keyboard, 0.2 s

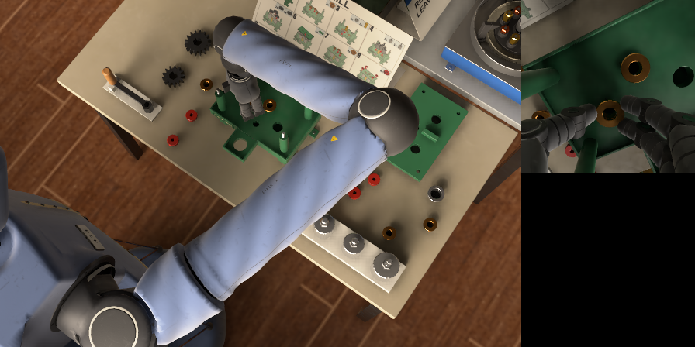R -121 1633 665, -1 100 0, 43 0 -90, 25, tips 0 -25 176, 15 24 177, -15 23 178. Base. Camera 2509, -5 96 28, 100 5 0

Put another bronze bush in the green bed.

> f3 x14
